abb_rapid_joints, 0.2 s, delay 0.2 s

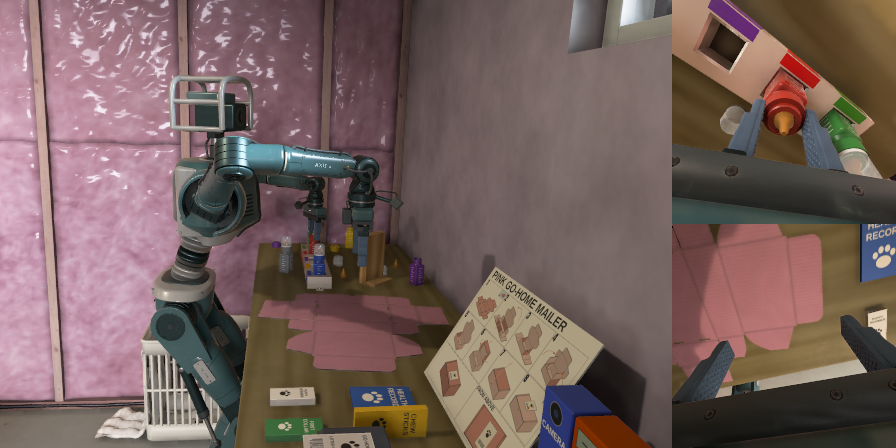R joints -26 122 26 94 118 -84 17, 434 -415 1081, 0 0 -100, 0 -100 0, 110. L joints 36 88 -41 117 -93 87 -125, 349 412 930, 0 0 -100, -45 89 0, 38. Torso joints 391. Base. Camera 283 -1680 1424, 7 98 -21, 100 -6 4
T_ROB_R: MoveAbsJ [-26.5,122.0,26.0,94.3,118.1,-84.0,17.2], vmax, fine, tool0;
T_ROB_R: g_MoveTo 110.0;
T_ROB_L: MoveAbsJ [36.5,88.0,-40.8,117.2,-93.1,86.8,-124.9], vmax, fine, tool0;
T_ROB_L: g_MoveTo 38.3;
Set_torso [390.6];
Set_base [0.0,0.0,0.0];

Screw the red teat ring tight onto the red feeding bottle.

T_ROB_L: MoveAbsJ [36.4,88.2,-40.9,117.2,-93.1,86.7,-125.0], vmax, fine, tool0;
T_ROB_L: g_MoveTo 55.4;
Set_base [0.1,0.0,0.0];
